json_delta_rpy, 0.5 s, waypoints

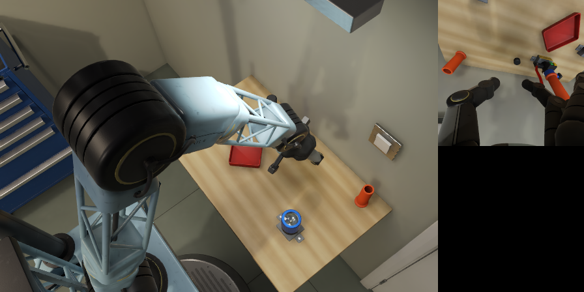R 631 38 1059, 35 12 -93, -19 98 5, 45, tips 0 -35 176, 30 125 157, 0 33 178, -30 125 157. Camera 238 -302 2019, 20 45 -87, 79 -60 -13

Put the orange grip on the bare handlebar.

{"arm": {"position": {"x": 77.6, "y": -169.8, "z": -50.5}, "rotation": {"roll": -1.5, "pitch": -7.3, "yaw": 18.5}, "thumb": {"thumb_x": 0.0, "thumb_y": 0.4, "thumb_z": 0.0}, "index": {"index_x": 0.0, "index_y": 0.1, "index_z": -0.1}, "middle": {"middle_x": 0.0, "middle_y": -0.5, "middle_z": 0.0}, "ring": {"ring_x": 0.0, "ring_y": 0.1, "ring_z": -0.1}}}
